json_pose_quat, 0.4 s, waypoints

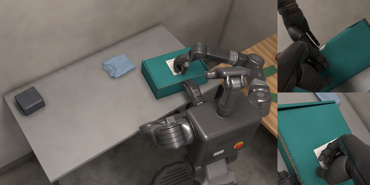R 483 -94 117, -13 -9 -99, 83 53 -16, 13, tips 15 33 124, 21 61 126, 4 61 125, -13 61 122, -27 63 109. L 400 -119 62, 71 -8 -70, -70 8 -71, 16, tips 15 -31 124, 21 -62 125, 4 -62 125, -12 -63 122, -28 -65 109. Base. Camera -537 655 1560, 54 -26 -80, -39 -92 3
{"right": {"position": [0.483, -0.094, 0.117], "rotation": [0.036, -0.480, -0.874, 0.072], "gripper": 0.013, "thumb": [0.015, 0.033, 0.124], "index": [0.021, 0.061, 0.126], "middle": [0.004, 0.061, 0.125], "ring": [-0.013, 0.061, 0.122], "little": [-0.027, 0.063, 0.109]}, "left": {"position": [0.400, -0.119, 0.062], "rotation": [0.256, -0.614, 0.688, -0.289], "gripper": 0.016, "thumb": [0.015, -0.031, 0.124], "index": [0.021, -0.062, 0.125], "middle": [0.004, -0.062, 0.125], "ring": [-0.012, -0.063, 0.122], "little": [-0.028, -0.065, 0.109]}, "base": [0.000, 0.000, 0.000]}

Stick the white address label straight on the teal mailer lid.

{"right": {"position": [0.480, -0.095, 0.113], "rotation": [0.040, -0.479, -0.874, 0.077], "gripper": 0.014, "index": [0.021, 0.063, 0.126], "little": [-0.028, 0.063, 0.109]}, "left": {"position": [0.403, -0.118, 0.062], "rotation": [0.255, -0.618, 0.687, -0.285], "gripper": 0.019, "middle": [0.004, -0.067, 0.126]}}
